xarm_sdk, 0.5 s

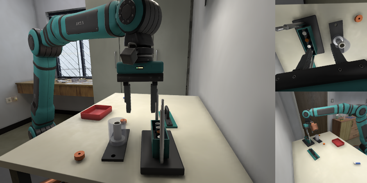R 835 -227 966, 0 0 -100, -95 -32 0, 53. Camera 961 -565 1090, -36 91 -22, 93 36 -2
arm.set_servo_cartesian([834.8, -227.4, 966.4, 180.0, -0.1, -71.1])
arm.set_gripper_position(412)

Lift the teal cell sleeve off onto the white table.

arm.set_servo_cartesian([885.5, -227.0, 960.9, 180.2, -0.2, -71.1])
